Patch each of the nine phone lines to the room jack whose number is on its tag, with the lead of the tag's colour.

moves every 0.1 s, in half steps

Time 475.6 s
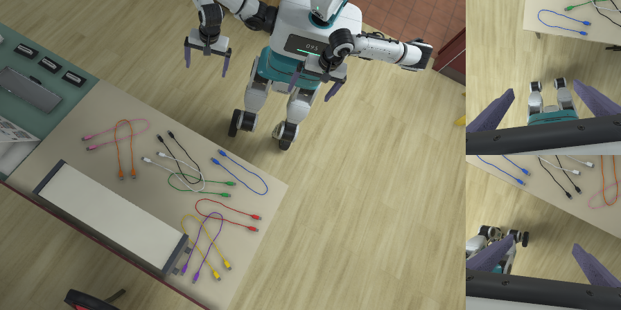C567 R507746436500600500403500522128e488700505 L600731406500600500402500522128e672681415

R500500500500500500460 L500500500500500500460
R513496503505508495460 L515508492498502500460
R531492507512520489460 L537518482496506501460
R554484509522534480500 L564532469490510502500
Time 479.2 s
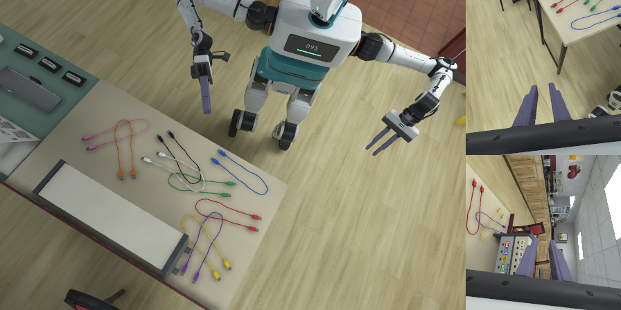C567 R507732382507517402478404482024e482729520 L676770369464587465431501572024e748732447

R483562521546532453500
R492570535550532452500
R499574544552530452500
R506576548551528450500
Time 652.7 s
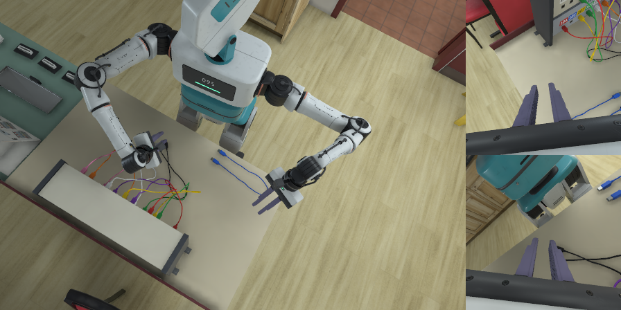C567 R466797387521570568543556429024e414721400 L557770308458586472445500583024e642733372

R486524510478426485500
R485524508479428483500e521490486
R487524505481428480500e515488492
R488524501484426477500e509498494
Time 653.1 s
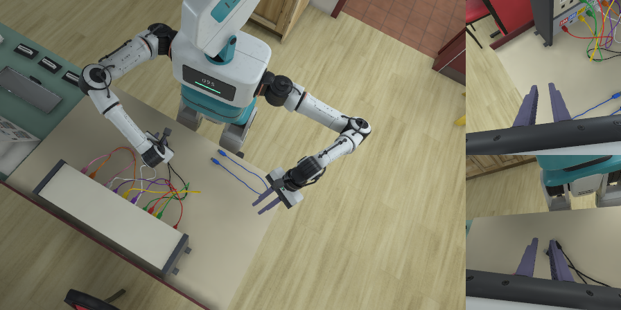C567 R463802388495579561583538458024e418719397 L557770308458586472445500583024e642734372

R487522499489426474500e507502494
R490524501493428473500
R492522500495428472500
R491522498499426471500
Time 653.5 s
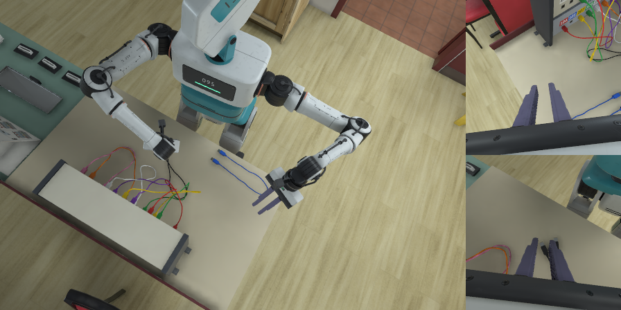C567 R461807388482584551598520502024e419720396 L557770308458586472445500583024e642733372

R493522498501428473500
R493522498506432476500
R496528499507444480500
R498542500503468489500
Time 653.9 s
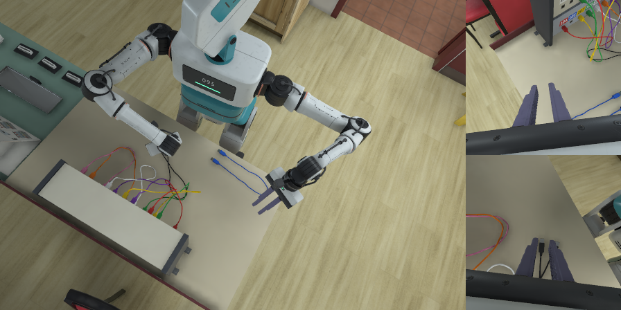C567 R460813388474587543585501552024e419725396 L557770308458586472445500583024e642733372

R500544500
R502526500
hold
R500500500500500500500
hold
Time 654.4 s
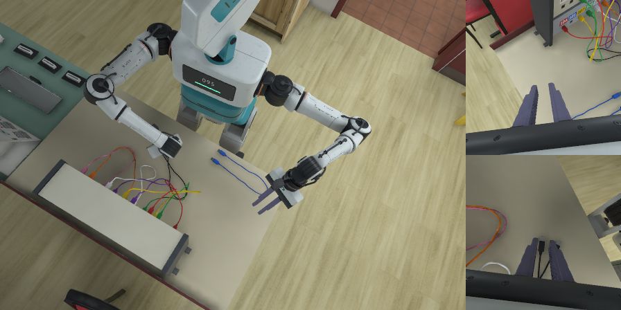C567 R460818388473587542585500553024e419728395 L557770308458586472445500583024e642733372

hold
R505502503500508500500
R512504505500514500500
R514506505500516500500
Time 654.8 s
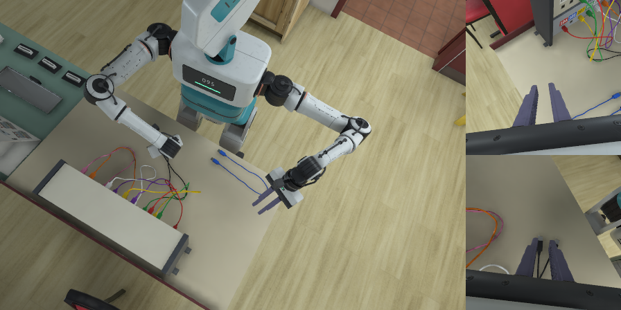C567 R461818389476587544588500548024e419729395 L557770308458586472445500583024e642733372

R514508505500516500500
R514508505500516500500
R512508507500518500500
R512506507500518500500
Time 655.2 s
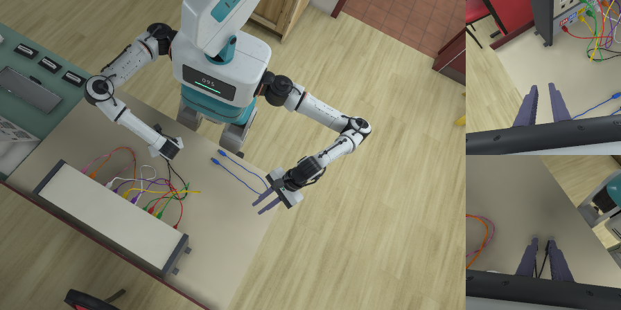C567 R464820390482587547593500536024e419730395 L557770308458586472445500583024e642733372

R512506505500516500500
R514506505500516500500
R514508505500516500500
R514512505500516498500
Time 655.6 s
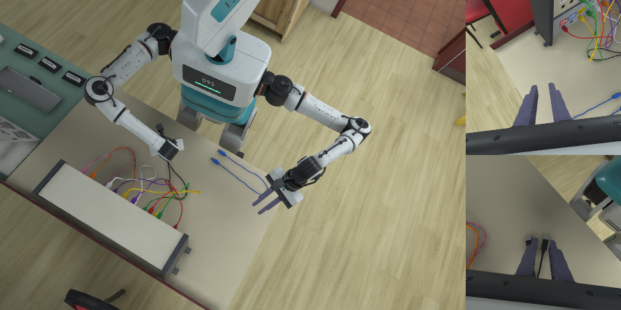C567 R467822391487587549597500524024e418732395 L557770308458586472445500583024e642733372

R512520505500514498500
R507532504500510500500
R504538501
R502526500
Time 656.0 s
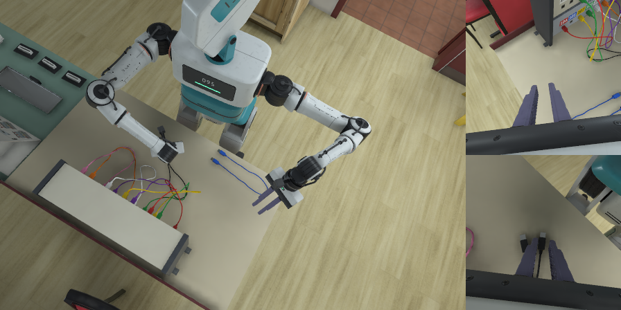C567 R469828392491586550598500518024e418736395 L557770308458586472445500583024e642733372

R500510500
hold
R500504500500500500476
hold
hold
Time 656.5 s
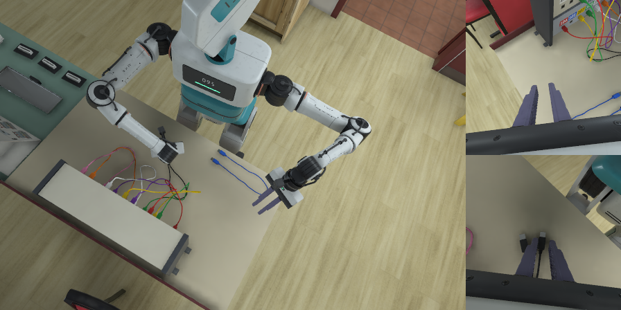C567 R469828392491586550598500518021e419737395 L557770308458586472445500583024e642733372

hold
L500500500
R498504500
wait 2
R498478499e496480501
